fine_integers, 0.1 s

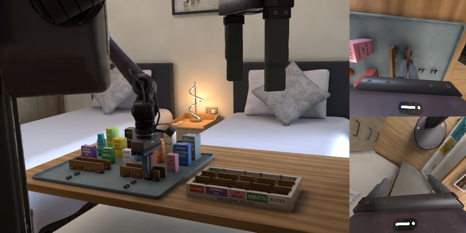R 290 -384 404, 0 0 -100, 0 100 0, 110. L 252 392 29, 0 0 -100, -63 -78 0, 5. Base. Camera 105 -828 448, 19 96 -19, 98 -20 -4
28976,-38446,40403,-6,-31391,-11,11000,25191,39209,2900,29634,-10416,23,505,0,0,0

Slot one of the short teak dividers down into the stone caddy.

28979,-38432,40405,-6,-31396,-21,11000,25200,39208,3938,29626,-10438,25,5,-9,10,0
